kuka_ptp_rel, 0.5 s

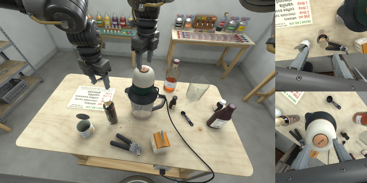R joints 128 -11 -126 70 -61 50 -62, 563 15 388, 0 0 -100, 80 -60 0, 58. L joints 125 27 -115 115 -69 25 -25, 473 194 335, -1 -1 -100, -37 -93 1, 60. Torso joints 919. Base. Head 5 49. Camera 128 7 693, 66 6 -75, 9 -100 0

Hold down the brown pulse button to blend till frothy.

R: PTP_REL {A1 0.02, A2 -0.08, A3 -0.02, A4 -0.08, A5 -0.04, A6 0.10, A7 -0.02}
R: GRIP(39.6)
